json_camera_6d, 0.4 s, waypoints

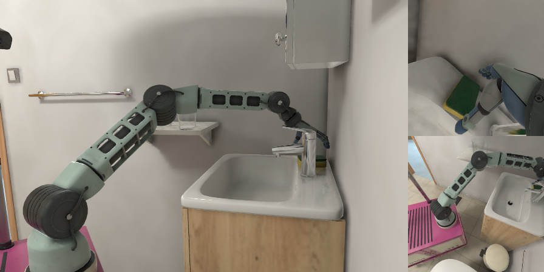R 392 44 1185, 13 96 25, 99 -10 -14, 81, tips 13 -22 97, 18 100 98, 4 101 99, -11 101 96, -24 98 78. Camera 1153, -3 -99 -16
{"arm": {"position": [0.392, 0.044, 1.185], "rotation": [0.111, -0.266, 0.957, 0.985, -0.095, -0.141], "gripper": 0.081, "thumb": [0.013, -0.022, 0.097], "index": [0.018, 0.100, 0.098], "middle": [0.004, 0.101, 0.099], "ring": [-0.011, 0.101, 0.096], "little": [-0.024, 0.098, 0.078]}}

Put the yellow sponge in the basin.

{"arm": {"position": [0.400, 0.082, 1.194], "rotation": [0.100, -0.272, 0.957, 0.983, -0.121, -0.137], "gripper": 0.081, "thumb": [0.013, -0.022, 0.097], "index": [0.018, 0.100, 0.097], "middle": [0.004, 0.101, 0.098], "ring": [-0.011, 0.101, 0.096], "little": [-0.024, 0.098, 0.078]}}
